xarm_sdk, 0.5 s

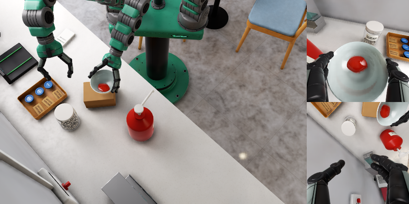R 731 -340 1299, 45 15 -88, -32 95 0, 62, tips 0 -40 146, 12 39 147, -12 39 147. L 630 -212 1070, 67 -36 -65, -47 -88 0, 124, tips 0 74 146, 12 -64 148, -12 -70 148. Camera 1332 81 2393, -42 -3 -91, -8 100 0
right.set_servo_cartesian([730.6, -339.6, 1299.2, 179.8, 28.2, -161.5])
right.set_gripper_position(418)
right.move_thumb(0.0, -40.1, 145.6)
right.move_index(11.5, 39.1, 146.6)
right.move_middle(-11.5, 38.8, 146.6)
left.set_servo_cartesian([630.4, -211.8, 1069.6, -180.0, -49.7, -28.1])
left.set_gripper_position(835)
left.move_thumb(0.0, 73.9, 145.8)
left.move_index(11.5, -63.7, 147.9)
left.move_middle(-11.5, -70.3, 147.7)

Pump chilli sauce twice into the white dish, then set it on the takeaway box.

right.set_servo_cartesian([728.9, -349.9, 1302.2, 179.9, 28.2, -161.3])
right.move_thumb(0.0, -40.4, 146.2)
right.move_index(11.5, 39.2, 146.6)
right.move_middle(-11.5, 38.8, 146.9)
left.set_servo_cartesian([631.5, -253.0, 1038.5, -180.3, -49.8, -29.5])
left.set_gripper_position(735)
left.move_thumb(0.0, 58.9, 150.7)
left.move_index(11.5, -45.6, 150.6)
left.move_middle(-11.5, -64.1, 149.9)
